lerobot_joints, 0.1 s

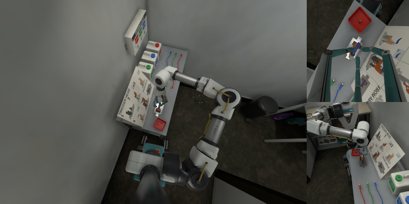R joints 115 19 -110 92 -61 81 158, 456 32 128, -23 0 -97, 5 100 -2, 30, tips 0 -22 200, 19 11 200, -19 11 200. Torso joints 250. Camera 147 7 988, 35 8 -93, 20 -98 0
{"j1.pos": 114.9, "j2.pos": 19.3, "j3.pos": -110.3, "j4.pos": 92.0, "j5.pos": -61.3, "j6.pos": 81.4, "j7.pos": 158.0, "grip.pos": 17, "thumb_x.pos": 0.0, "thumb_y.pos": -21.6, "thumb_z.pos": 200.1, "index_x.pos": 18.5, "index_y.pos": 10.8, "index_z.pos": 199.8, "middle_x.pos": -18.9, "middle_y.pos": 10.8, "middle_z.pos": 199.7, "t1.pos": 250.3}

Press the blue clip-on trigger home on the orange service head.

{"j1.pos": 118.3, "j2.pos": 19.3, "j3.pos": -110.5, "j4.pos": 98.9, "j5.pos": -68.7, "j6.pos": 75.7, "j7.pos": 163.5, "grip.pos": 17, "thumb_x.pos": 0.0, "thumb_y.pos": -21.7, "thumb_z.pos": 200.0, "index_x.pos": 18.5, "index_y.pos": 10.7, "index_z.pos": 199.8, "middle_x.pos": -19.0, "middle_y.pos": 10.8, "middle_z.pos": 199.1, "t1.pos": 250.3}
